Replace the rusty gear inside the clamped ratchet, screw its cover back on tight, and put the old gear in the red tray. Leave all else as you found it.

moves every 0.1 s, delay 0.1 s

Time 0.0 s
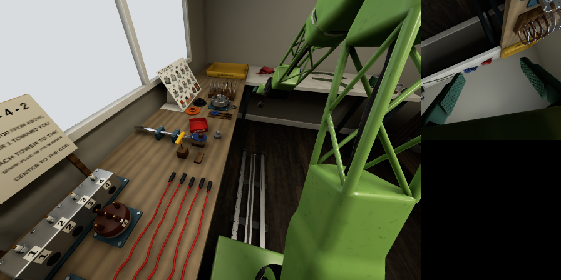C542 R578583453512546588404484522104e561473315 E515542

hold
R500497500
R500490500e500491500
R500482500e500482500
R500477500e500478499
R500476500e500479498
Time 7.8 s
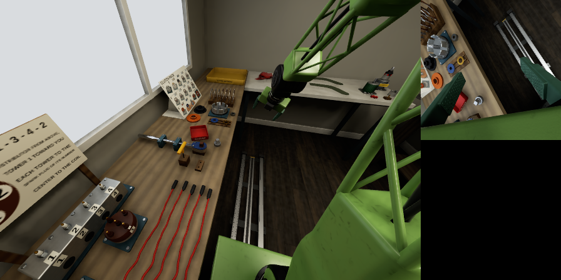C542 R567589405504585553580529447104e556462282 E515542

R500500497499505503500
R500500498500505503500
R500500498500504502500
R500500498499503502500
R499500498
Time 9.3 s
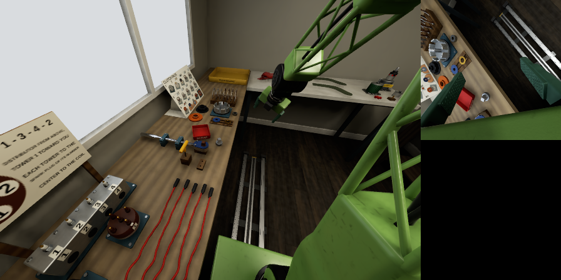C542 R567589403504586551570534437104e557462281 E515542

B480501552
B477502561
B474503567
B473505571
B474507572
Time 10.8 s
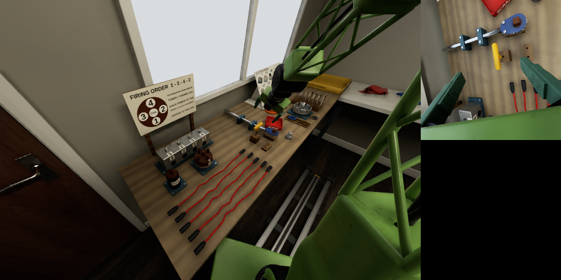C542 R567589402504586551570534437104e556462281 E515542

E462495
E438492
E429491
E443492
hold
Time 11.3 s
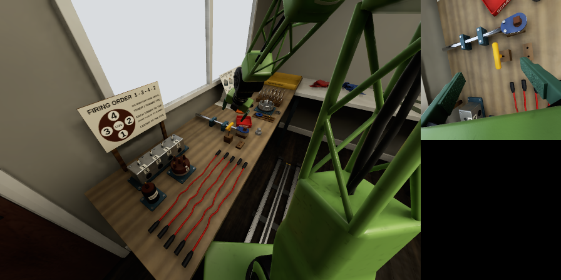C540 R521590413491586551583534457104e542463293 E500540

hold
hold
hold
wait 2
R500502501499500499485
R499510504493500498500
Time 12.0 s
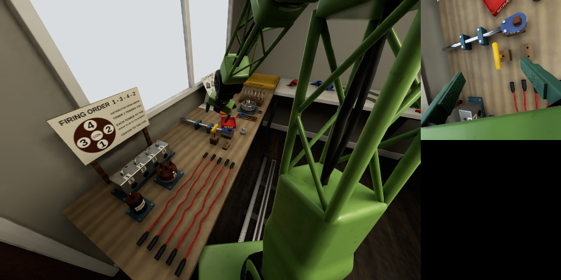C540 R507590415487586550587534463104e536463296 E496540

R498519508487500497469
R498524511483500496500
R497525510482501496476
R497526510482501496500
R497525510482500495476
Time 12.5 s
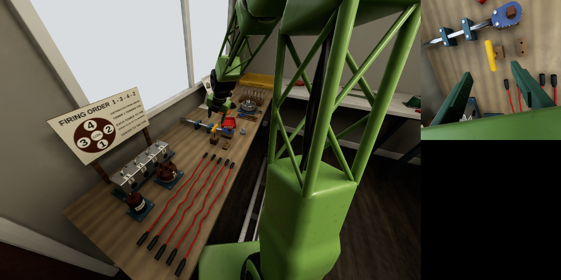C540 R506600419493596528588519456064e532468313 E496540

R498523510483500496500
R498519509485500497500
R499510505491500498500
R499503501
hold
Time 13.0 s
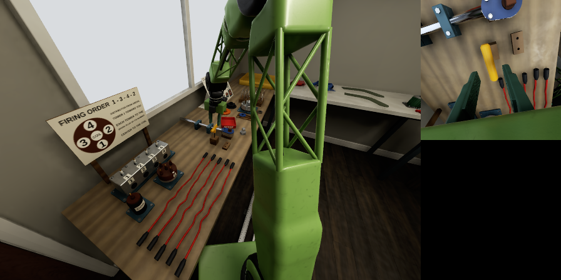C540 R505611423500600500589500454040e527477334 E496540

hold
hold
hold
hold
R501512502
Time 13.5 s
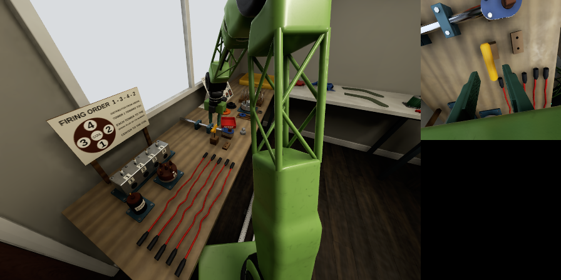C540 R505611423500600500589500454040e527477334 E496540

R501526503500500500496
R500538503
R500542501500500499497
R501538501
R500528501500500500500
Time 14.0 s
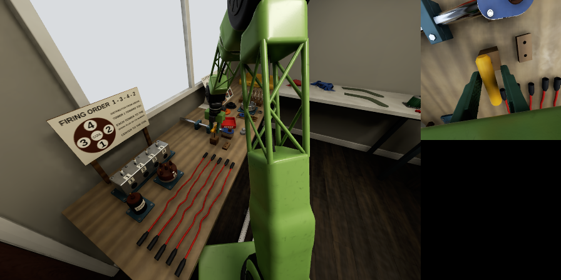C540 R505630424501600500589499454034e524483346 E496540

R500514500
hold
hold
R500500500500500500466
hold
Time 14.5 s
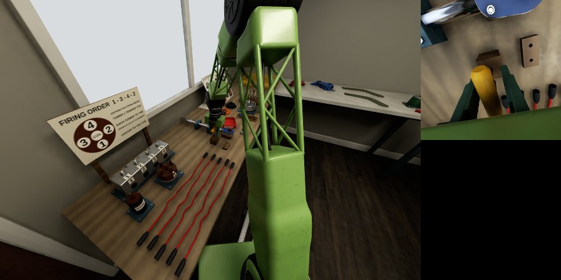C540 R505634424500600500589500453034e523485349 E496540

hold
hold
hold
hold
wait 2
R500488500
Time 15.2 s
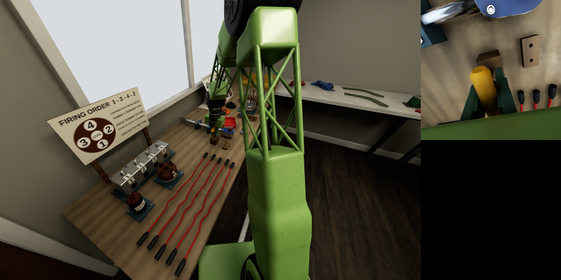C540 R505634424500600500589500453017e523485349 E496540

R500475500
R501465499
R502461502
R508459509
R517462519
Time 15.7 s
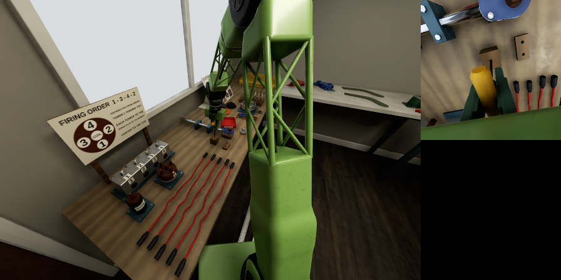C540 R505620424500600500589500454017e526480340 E496540

R528483531500501500500
R533504536500502500500
R525519528
R513521514
R504513505
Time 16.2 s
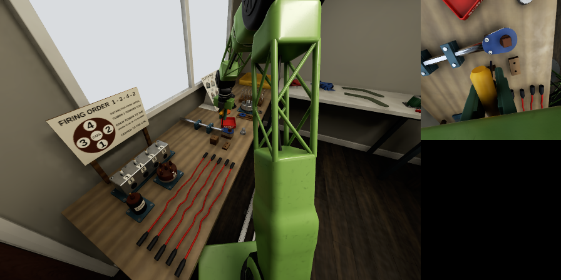C540 R519614439500600499588500452017e532482346 E496540

hold
hold
R500500500
hold
R500502500
R500506501
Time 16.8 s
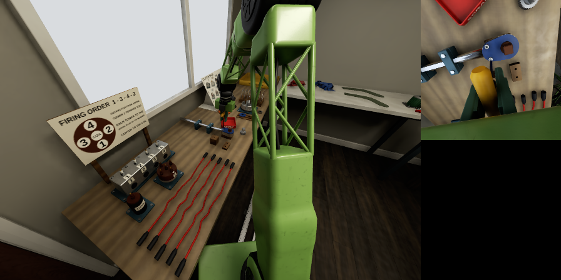C540 R520617440500600500588500452017e532484349 E496540

R500508501
R500507500
R499505499
R499505500
R500504500
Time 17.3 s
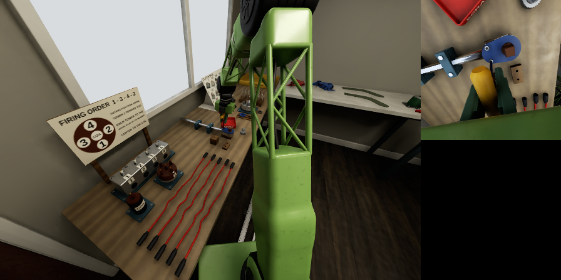C540 R520620440500600500588500452017e532485351 E496540

hold
R500501500500492500500
R500501500500476500500
R500501500500465500500
R500501500500461500500
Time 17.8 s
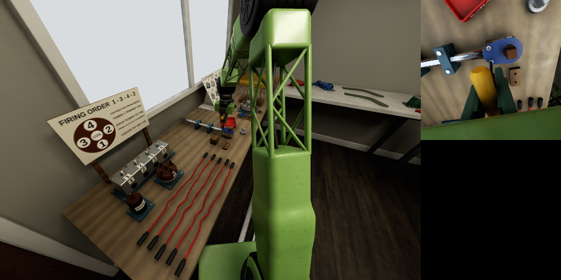C540 R520621440500600500595500467017e532485351 E496540

R500501500500461500500
R500501500500461500500
R500501500500461500500
R500501500500461500500
R500501500500461500500
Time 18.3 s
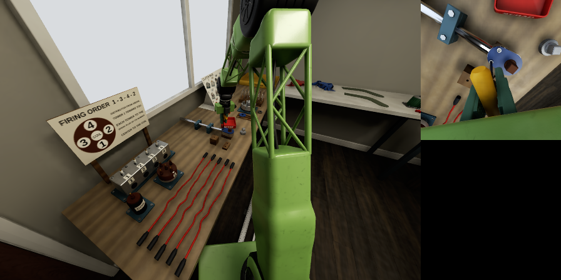C540 R520621440500600500588500547017e532485351 E496540

R500501500500461500500
R500501500500461500500
R500501500500461500500
R500501500500461500500
R500501500500462500500
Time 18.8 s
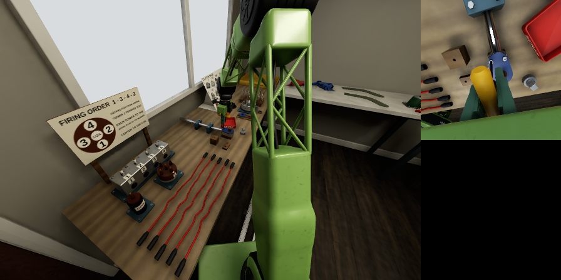C540 R520621440500600500539500592017e532485351 E496540

R500501500500471500500
R500501500500486500500
hold
hold
R500491501500503500500
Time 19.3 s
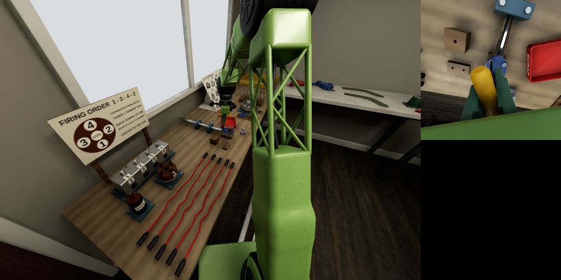C540 R520621440500600500498500600017e532485351 E496540

R501483501500508500500
R502485502500521500500
R502494504500533500500
R502499505500537500500
R502499504500538500500
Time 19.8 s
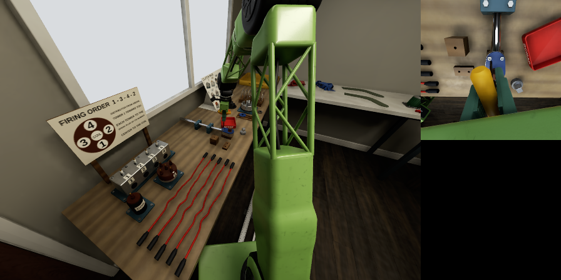C540 R520616441500600500528500596017e533484349 E496540

R502500504500538500500
R502501505500538500500
R502501505500538500500
R502501505500539500500
R502501504500539500500
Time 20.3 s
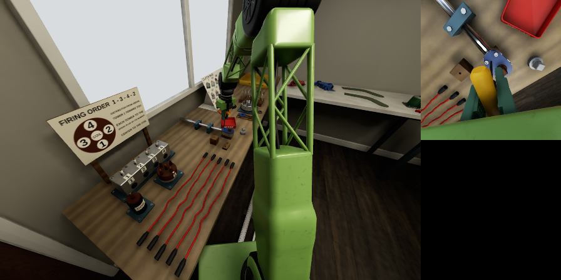C540 R522616444500600500585500552017e533485351 E496540

R502502504500538500500
R502502505500538500500
R502501505500538500500
R502501504500535500500
R502501503500531500500
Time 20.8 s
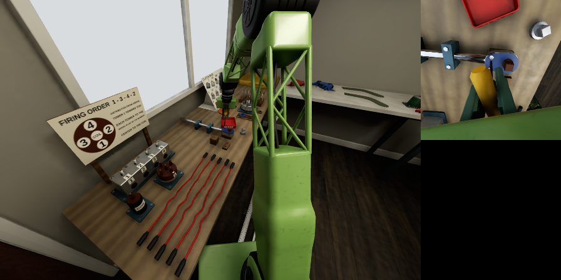C540 R523617446500600500598500481017e534486353 E496540

R502500502500519500500
hold
hold
hold
R500505500500502499500
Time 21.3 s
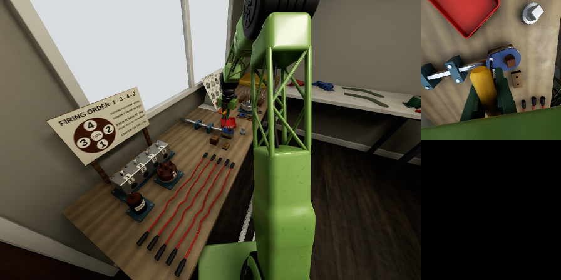C540 R523617447500600500588500453017e534487354 E496540

R500510500501503499500
R500511500500502500500
R500507500
R500504501
R500502500500497500500
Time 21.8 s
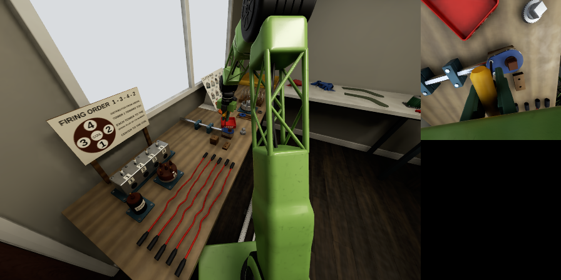C540 R523621447500600500587500450017e534488356 E496540

R500501500501484500500
R500501500500469500500
R500501500500462500500
R500501500500461500500
R500501500500461500500
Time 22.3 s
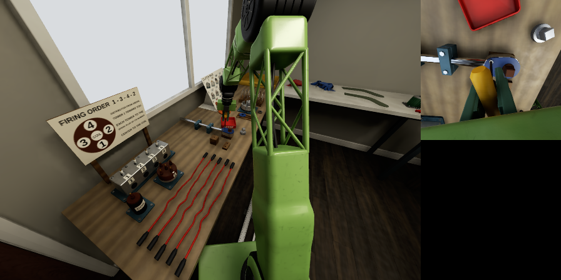C540 R523621447500600500600500495017e534488356 E496540

R500501500500461500500
R500501500500461500500
R500501500500462500500
R500501500500462500500
R500501500500461500500
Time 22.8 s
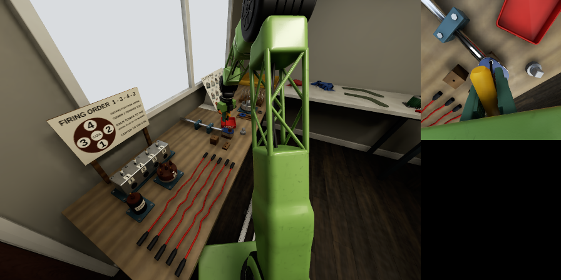C540 R523621447500600500577500564017e534488356 E496540

R500501500500461500500
R500501500500461500500
R500501500500461500500
R500501500500464499500
R500501500500478500500
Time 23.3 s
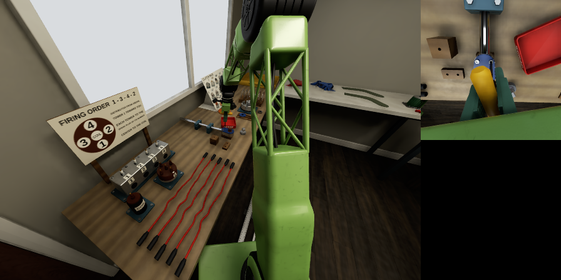C540 R523621447500600500513500599017e534488356 E496540

hold
R500501500500499500500
hold
R500499500
R500491499500503500500
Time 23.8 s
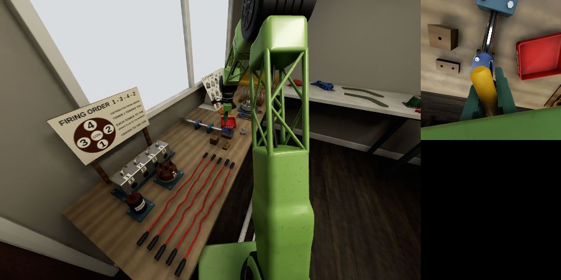C540 R523621447500600500499500600017e534488356 E496540

R498482497500507500500
R494485492500519500500
R490495488500532500500
R488502486500537500500
R488503485500538500500
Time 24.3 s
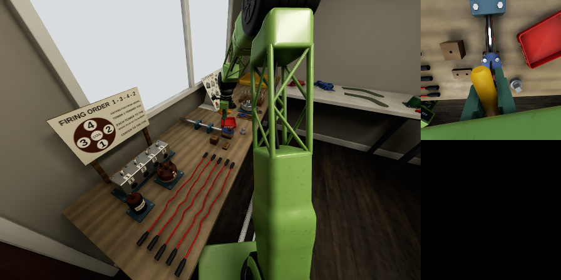C540 R520616443500600500535500594017e533485351 E496540

R488504485500538500500
R488503485500538500500
R488504485500539500500
R488504485500539500500
R488504486500538501500
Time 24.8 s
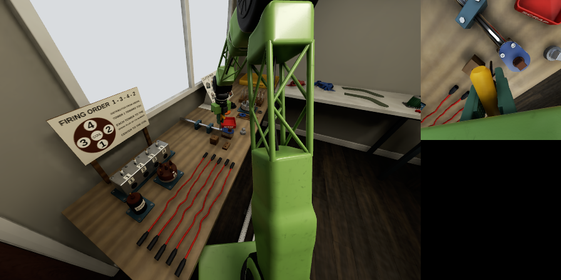C540 R513618435501600500589499546017e530483347 E496540

R488504486500538501500
R488503486500537500500
R489503486500536500500
R490503487500535500500
R490503488499531500500
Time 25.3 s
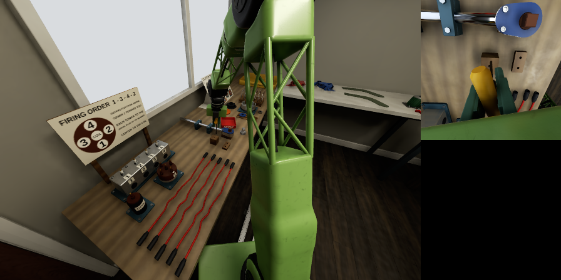C540 R507620427500600500597500476017e527481343 E496540

R493502492499519500500
R499500497500507501500
R501500500
R500500500500500500500
hold
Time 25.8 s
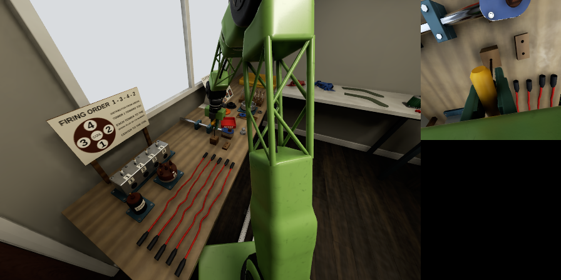C540 R505621424500600500589500454017e525480341 E496540

hold
hold
R500504501
R501508501
R501508500
R500506499
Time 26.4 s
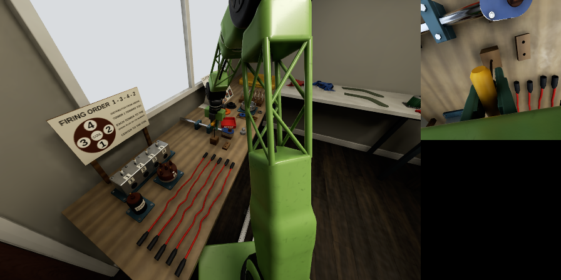C540 R505623424500600500589500454017e525481342 E496540

hold
hold
hold
hold
R500509500
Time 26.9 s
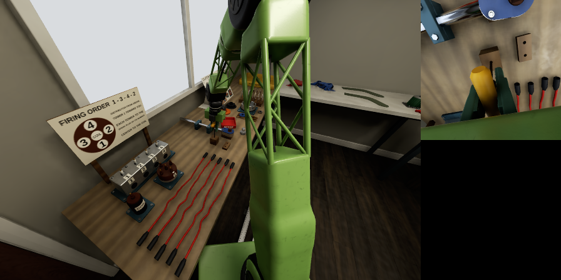C540 R505625424500600500589500454017e525481343 E496540

R500518500
R500521501
R500518500
R500511500
R500504500500500500523
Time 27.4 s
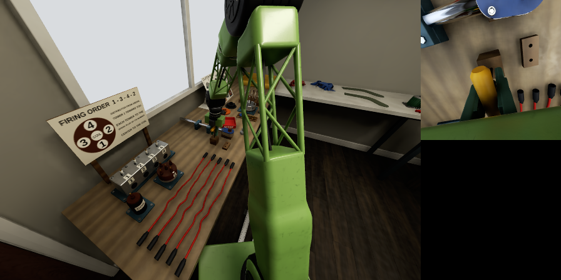C540 R505633424500600500589500454017e524484348 E496540

hold
hold
hold
hold
hold
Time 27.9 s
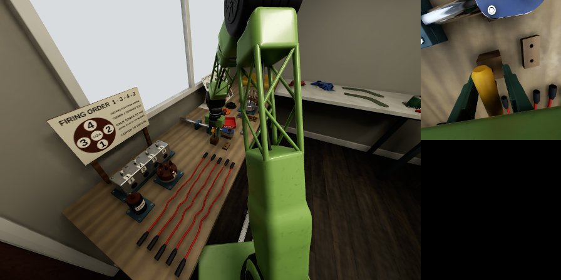C540 R505634424500600500589500454040e523485349 E496540

hold
hold
hold
hold
hold
